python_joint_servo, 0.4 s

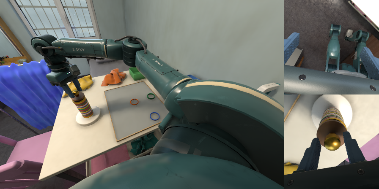R joints 100 22 -93 67 -82 94 -164, 566 -128 195, 0 0 -100, -49 87 0, 42. L joints -18 136 45 112 136 -89 47, 351 225 343, 0 0 -100, 0 -100 0, 110. Torso joints 353. Base. Head -50 41. Camera 84 -64 490, 49 -58 -65, -76 -65 0
right.servo_j([1.743, 0.379, -1.621, 1.164, -1.430, 1.648, -2.865])
right.gripper.move(0.042)
left.servo_j([-0.320, 2.368, 0.790, 1.954, 2.379, -1.549, 0.822])
left.gripper.move(0.110)
torso.move(0.353)
base.move(0.000, 0.000, 0.000)
head.move(-0.868, 0.711)

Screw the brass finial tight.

right.servo_j([1.741, 0.379, -1.622, 1.163, -1.431, 1.645, -2.858])
right.gripper.move(0.018)
left.servo_j([-0.321, 2.369, 0.790, 1.953, 2.380, -1.548, 0.822])
head.move(-0.866, 0.711)
